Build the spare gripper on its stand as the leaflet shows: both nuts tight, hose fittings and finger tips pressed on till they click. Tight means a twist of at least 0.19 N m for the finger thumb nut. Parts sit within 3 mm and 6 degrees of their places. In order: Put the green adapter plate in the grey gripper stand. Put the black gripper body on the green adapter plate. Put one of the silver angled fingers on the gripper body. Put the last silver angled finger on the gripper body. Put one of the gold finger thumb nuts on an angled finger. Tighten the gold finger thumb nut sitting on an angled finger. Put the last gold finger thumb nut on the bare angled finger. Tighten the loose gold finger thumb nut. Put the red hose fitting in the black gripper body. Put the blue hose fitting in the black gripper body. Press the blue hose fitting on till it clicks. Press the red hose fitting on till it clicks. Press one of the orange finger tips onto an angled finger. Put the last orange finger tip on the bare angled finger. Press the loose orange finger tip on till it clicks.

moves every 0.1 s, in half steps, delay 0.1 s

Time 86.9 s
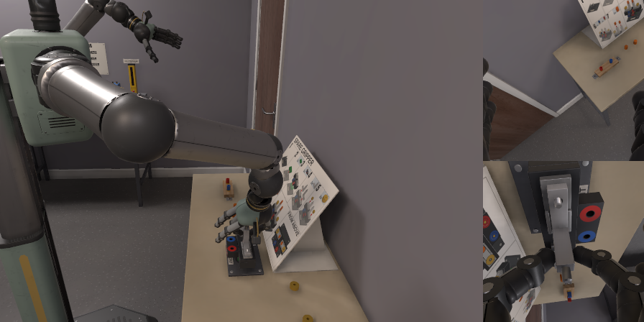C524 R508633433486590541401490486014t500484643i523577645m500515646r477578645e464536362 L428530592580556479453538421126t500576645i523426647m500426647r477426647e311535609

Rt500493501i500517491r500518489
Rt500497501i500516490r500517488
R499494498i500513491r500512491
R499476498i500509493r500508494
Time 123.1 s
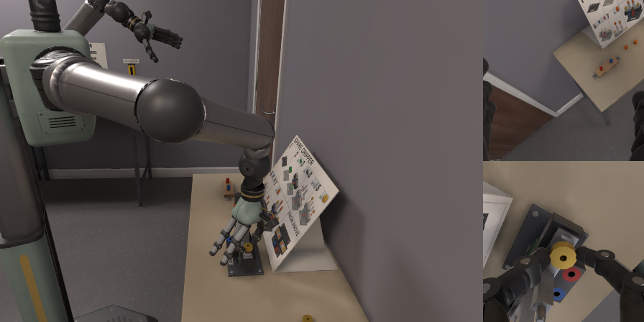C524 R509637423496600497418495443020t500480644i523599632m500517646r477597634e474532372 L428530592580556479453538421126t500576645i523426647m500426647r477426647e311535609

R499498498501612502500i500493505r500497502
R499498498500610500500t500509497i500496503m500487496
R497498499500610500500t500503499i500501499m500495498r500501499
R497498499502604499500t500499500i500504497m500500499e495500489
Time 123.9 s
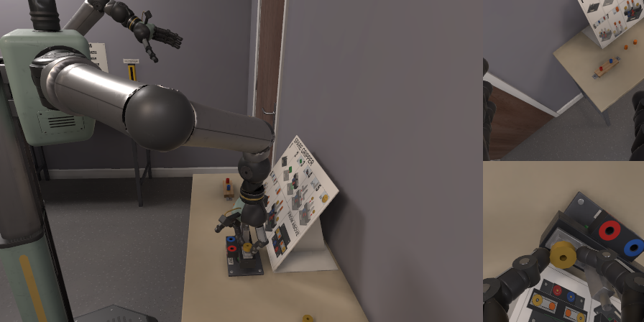C524 R509637423497600503430495572022t500479645i523595635m500519646r477592638e471534368 L428530592580556479453539421126t500576645i523426647m500426647r477426647e311535609

R499498498500392500500t500498500
R497498499499390498500m500501500e512490514 Le501500502
R498498501499390498500i500501499r500502499
R498498501499388498500t500501500i500507494m500500501r500511491
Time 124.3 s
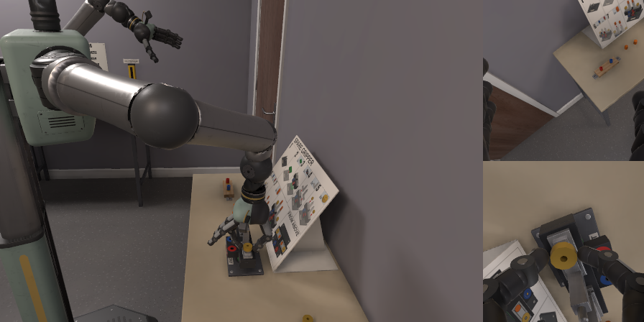C524 R509637423495600501401495509026t500477645i523596635m500521646r477592638e472533370 L428530592580556479453539421126t500576645i523426647m500426647r477426647e311535609

R496500497499390498500t500504500m500497501
R497498499499396498500t500503499i500504497m500497499
R499498498500422500500t500501500i500502498m500499500
R499498498500462500500m500499500
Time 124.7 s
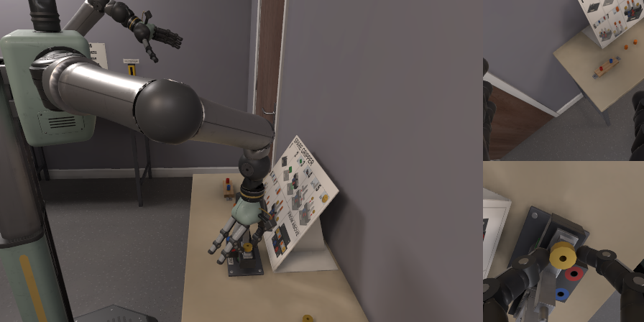C524 R509637423497600497425496434023t500478645i523602629m500519646r477599633e474532372 L428530592580556479453538421126t500576645i523426647m500426647r477426647e311535609

R497498499500526500500t500505499i500498502m500492498r500502498e502494504
R498498501500582500500t500510497i500495504m500484495r500499501
R500500500500608500500t500513496i500494505m500482493r500496504
R499500498501612502500i500494505m500482493r500494505
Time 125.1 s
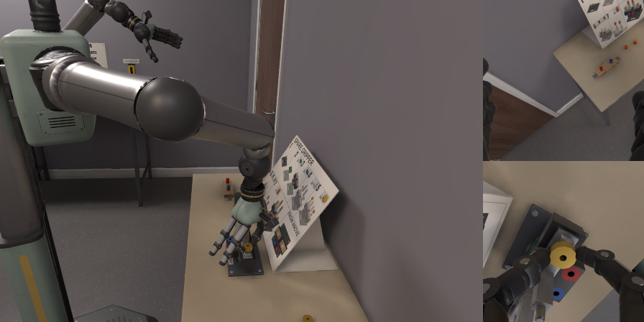C524 R509636423496600497418495443020t500480644i523601631m500518646r477598633e474531372 L428530592580556479453539421126t500576645i523426647m500426647r477426647e311535609

R497498499503610501500t500512496i500494505m500482493r500494505
R497498499500610500500t500509497i500496503m500486495e494502492
R499498498500610500500t500503499i500500499m500495499r500501499
R500498500500606500500t500499500i500504497m500501500r500504497
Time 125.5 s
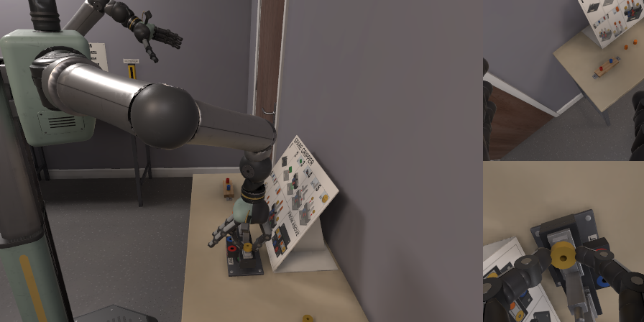C524 R509637423495600501403495523019t500481644i523594637m500517646r477591638e472533370 L428530592580556479453538421126t500576645i523426647m500426647r477426647e311535609

R497498499502576499500
R497498499502536499500t500499500
R497500499500474500500t500499500m500500499
R497500499498418501500t500497500m500502500e514492513
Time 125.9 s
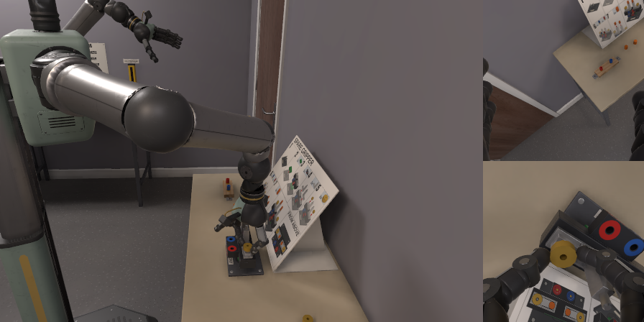C524 R509636423497600503430496572023t500479645i523598633m500519647r477593637e470534368 L428530592580556479453538421126t500576645i523426647m500426647r477426647e311535609

R497498499498392501500 Le506502504
R500498500500390500500m500502500
R500498500499388498500i500502498m500502500r500504496e511490512
R499498498499390498500t500502500i500505496m500499500r500509493
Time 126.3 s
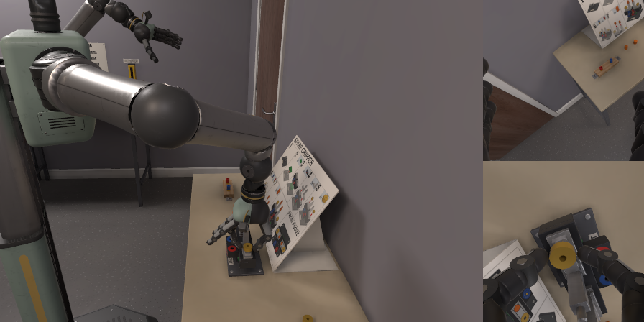C524 R509637423495600500401495509027t500476645i523598633m500521646r477594637e472533370 L428530592580556479453538421126t500576645i523426647m500426647r477426647e311536609

R497498499499390498500
R497500499500396500500t500504499i500502498m500495499r500507494
R498498501500424500500t500501500i500501499m500499500
R499498498500462500500
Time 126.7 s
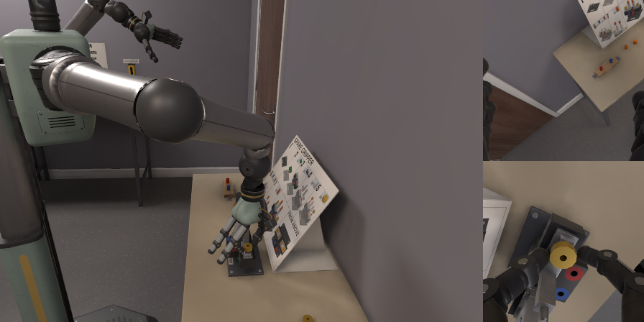C524 R509637423496600497425495434024t500478645i523602630m500520646r477600632e474532372 L428530592580556479453538421126t500576645i523426647m500426647r477426647e311535609

R499498498500526500500t500504499i500499501m500493498r500501499
R497498499500582500500t500510497i500494505m500486495r500498502e500498500
R497500499500608500500t500512496m500481493r500495504
R499498498500612500500i500494505m500483494r500493505
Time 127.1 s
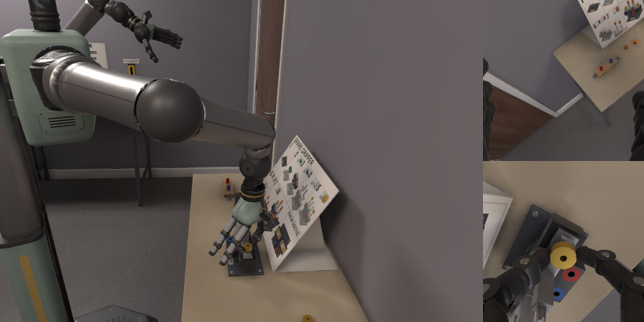C524 R509636423496600497418495443020t500480644i523600631m500518646r477599632e474532372 L428530592580556479453538421126t500576645i523426647m500426647r477426647e311535609

R499498498502610499500t500512496i500494505m500483493r500493505
R500498500502610499500t500509497i500496503m500487495r500497503
R497498499501612502500t500503499i500500499m500495499r500502499
R497498499501604502500t500499500i500504497m500501500r500504497e494500492
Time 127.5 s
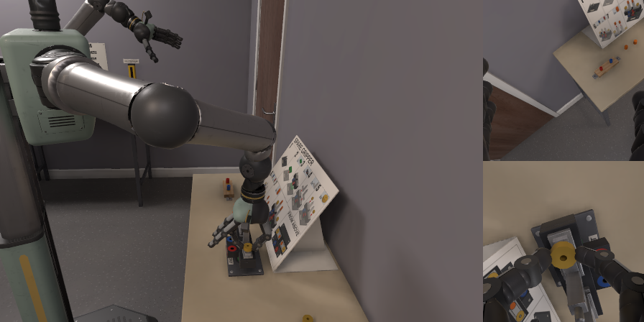C524 R509637423496600501403496523019t500481644i523594637m500517646r477592637e472533370 L428530592580556479453538421126t500576645i523426647m500426647r477426647e311535609

R498498501502576499500i500508493
R497498499500536500500t500499500i500507494
R496500497500474500500t500499500i500504497m500501500
R497500499500418500500t500498500i500504497
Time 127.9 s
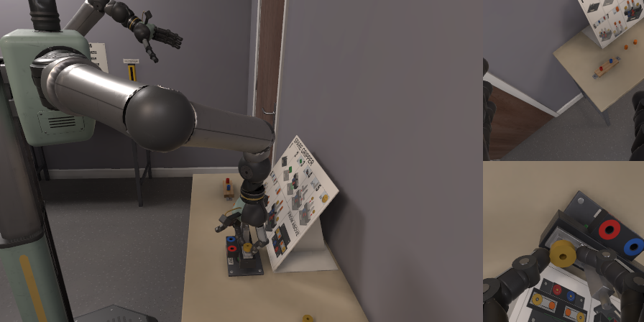C524 R509636424497600503430496572023t500479644i523595635m500519646r477594636e471534368 L428530592580556479453538421126t500576645i523426647m500426647r477426647e311535609

R500498500500392500500m500501500
R500498500499388498500i500501499e514490515 Le499498503
R498498501499388498500i500501499m500501500r500503498
R497498499499396498500i500499500
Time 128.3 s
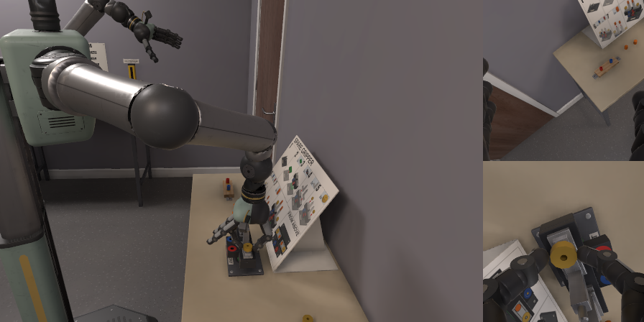C524 R509637423495600501401495509025t500477645i523598633m500520646r477594636e472533370 L428530592580556479453538421126t500576645i523426647m500426647r477426647e311535609

R496498497500436500500
R497498499500478500500i500502499m500501500r500503497
Rt500499500i500504497m500502500r500504496
R499500498i500504497r500505496
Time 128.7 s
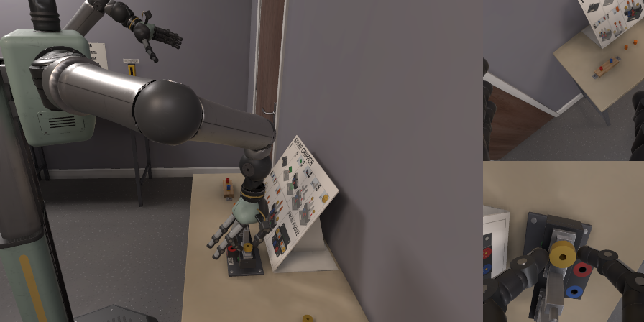C524 R509636423495600498408495460026t500477645i523598633m500521646r477597634e473532371 L428530592580556479453538421126t500576645i523426647m500426647r477426647e311535609

R499500498500494500500t500501500i500503498m500499500r500504496
R499500498500456500500t500504500m500496500
R497500499500420500500r500501499e505494506
R497500499499428498500t500501500m500499500
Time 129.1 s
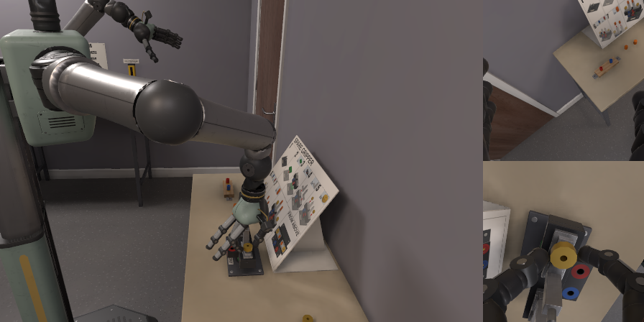C524 R509637423496600498415495447026t500477645i523602630m500521646r477601630e474532372 L428530592580556479453538421126t500576645i523426647m500426647r477426647e311535609

R497498499499462498500t500505499i500499500m500493498r500499502
R497498499500526500500t500509497i500497503m500486495r500494505
R499498498501584502500t500512496i500494505m500482493
R499498498503608501500i500494505r500491507e495502496
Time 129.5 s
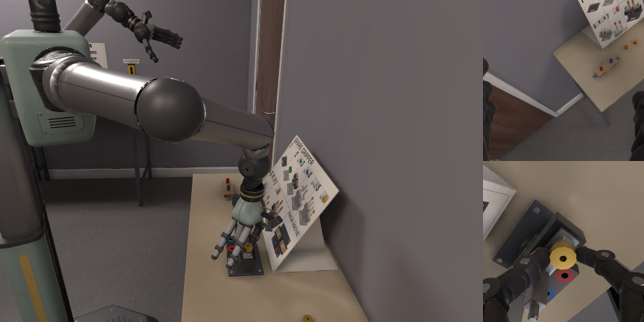C524 R509637423497600497430495429020t500480645i523598633m500518646r477601631e474532372 L428530592580556479453538421126t500576645i523426647m500426647r477426647e311535609

R499498498502610499500t500512496i500494505m500483494r500495504 Le502498504
R497498499500610500500i500495504m500483493r500497502e493500495
R497498499501610502500t500509497i500497502m500487495
R500498500501610502500t500503499i500501499m500495499r500501499
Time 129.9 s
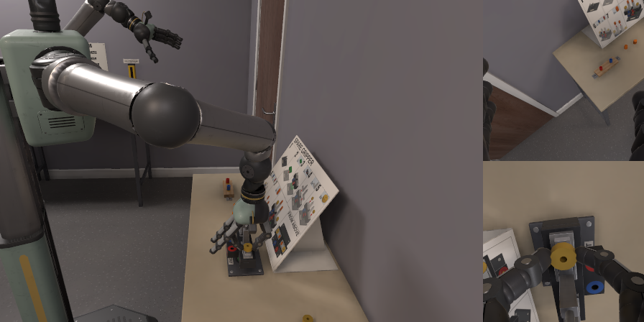C524 R509637423496600500400496503019t500481644i523591638m500517646r477590640e472533370 L428530592580556479453538421126t500576645i523426647m500426647r477426647e311536609

R499498498500604500500t500499500i500504497m500501500r500501500
R499498498500578500500r500499501
R497498499500538500500t500499500r500500501
R498498501500472500500t500499500m500500499r500501500
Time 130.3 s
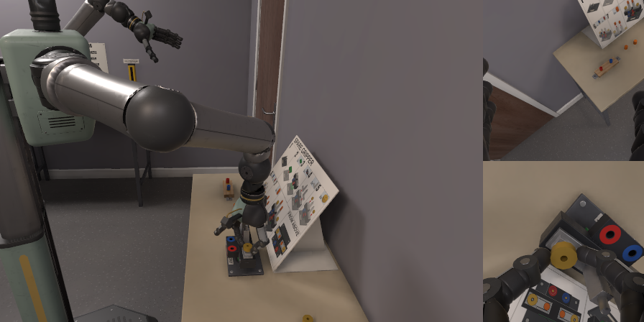C524 R509637423497600503428496569022t500479645i523593637m500519646r477590639e471534368 L428530592580556479453538421126t500576645i523426647m500426647r477426647e311535609

R497500499500418500500t500497500m500501500
R497500499500394500500m500502500e513490512
R497498499499390498500m500501500
R500496500499390498500i500502498m500501500r500504497
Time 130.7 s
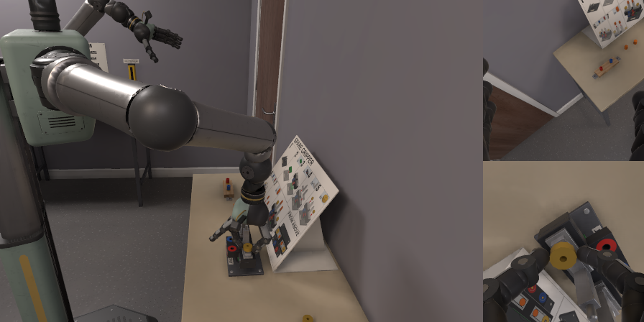C524 R509637423495600502405495530025t500477645i523594636m500520646r477590639e472533370 L428530592580556479453538421126t500576645i523426647m500426647r477426647e311535609

R497500499499390498500t500501500i500509493m500499500r500512490
R499500498499388498500t500502500r500511491
R497498499500394500500t500503499i500505496m500495499r500507495e507488510
R497498499500424500500t500501500i500502498m500500501r500503497
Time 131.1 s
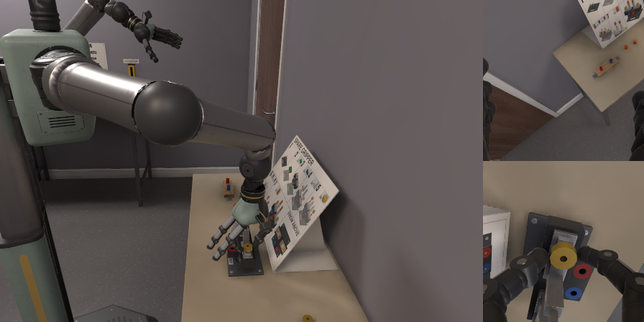C524 R509637423496600498414496449026t500477645i523600631m500520646r477599632e473533371 L428530592580556479453538421126t500576645i523426647m500426647r477426647e311535609

R498498501500464500500t500503501i500501499m500498501
R497500499500526500500t500504499i500499500m500494498r500499500
R499498498500582500500t500509497i500494505m500486495r500499501
R499498498500608500500t500512495i500494505m500481492r500497503
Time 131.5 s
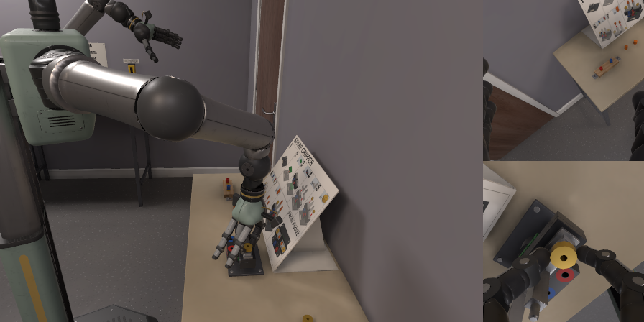C524 R509637423496600497429495429022t500479645i523602630m500519647r477599633e474531372 L428530592580556479453538421126t500576645i523426647m500426647r477426647e311535609

R499498498500610500500i500494505r500495504
R499498498500612500500t500512496i500494505r500494505
R499498498503610501500t500509497i500496503m500486495r500496503e494500492 Le501500502
R499498498503610501500t500503499i500500499m500495498r500501499
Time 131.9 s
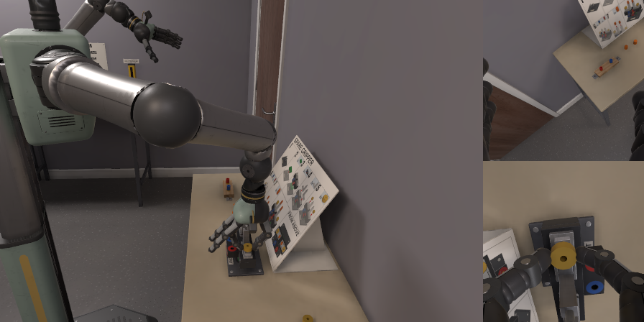C524 R509637423495600500400495503019t500481644i523595636m500517646r477594637e473533371 L428530592580556479453538421126t500576645i523426647m500426647r477426647e311535609

R497496499500604500500t500499500i500504497m500501500r500504497
R497498499500576500500t500499500i500504497
R499498498500536500500t500499500
R500498500500474500500t500499500m500500499
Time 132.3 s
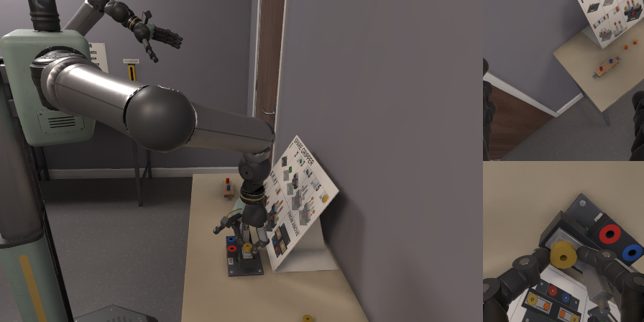C524 R509637423497600503428496569023t500479644i523596634m500520646r477596635e471534368 L428530592580556479453539421126t500576645i523426647m500426647r477426647e311535609

R498498501500418500500t500498500m500501500
R497498499500394500500e512492510
R497500499499390498500i500501499m500502500r500501499
R499498498499390498500t500499500i500503497m500502500r500503497
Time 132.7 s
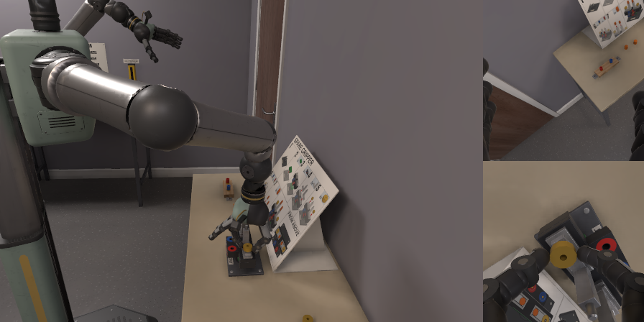C524 R509637423495600502405495530025t500478644i523596634m500520646r477596635e472533370 L428530592580556479453538421126t500576645i523426647m500426647r477426647e311535609

R497498499499390498500t500501500i500506495m500499500r500506494
R497498499499388498500m500499500r500506495e508490512
R497500499498396501500t500503500i500502498m500495499r500503498
R500500500500424500500t500500501i500501499m500500501r500501499
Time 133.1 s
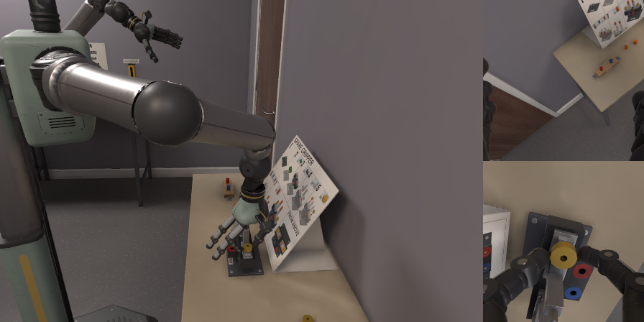C524 R509637423496600498414496449026t500478644i523601630m500521646r477601630e473532371 L428530592580556479453538421126t500576645i523426647m500426647r477426647e311535609

R499500498500464500500t500503501m500497501
R497498499500528500500t500503499i500500501m500494498r500499500
R497498499500582500500t500510497i500496503m500486495r500499501
R499498498502606499500t500512495i500494505m500482492r500496503
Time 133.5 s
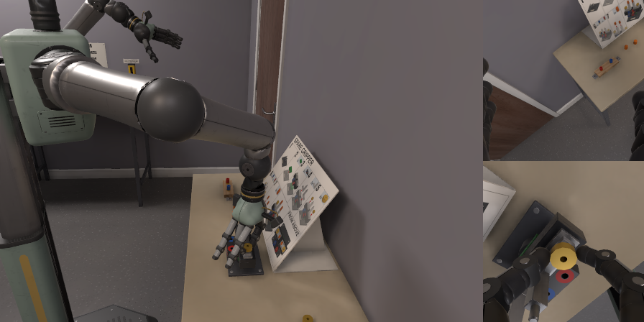C524 R509637423496600497429495429022t500479645i523602629m500519647r477599633e474532372 L428530592580556479453538421126t500576645i523426647m500426647r477426647e311535609

R499498498502610499500i500494505m500483493r500495504e495500496 Le501500502
R497498499500610500500t500512496i500494505m500482493r500494505
R498496501501612502500t500509497i500496503m500486495
R499498498501610502500t500503499i500501499m500495499r500501499
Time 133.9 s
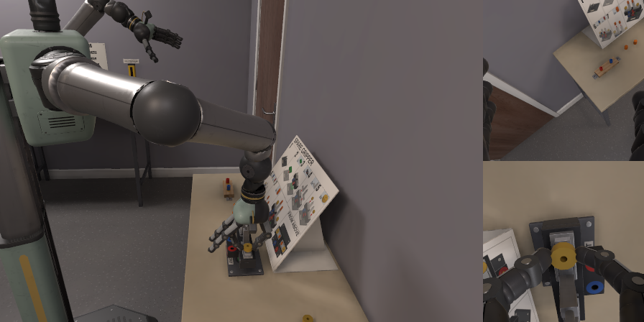C524 R509637423496600500400496503019t500481644i523596635m500517646r477594637e473533371 L428530592580556479453539421126t500576645i523426647m500426647r477426647e311535609

R499498498502604499500t500499500i500504497m500501500r500504497
R498498501502578499500
R498498501500538500500t500499500m500500499
R497498499498472501500t500499500m500500499
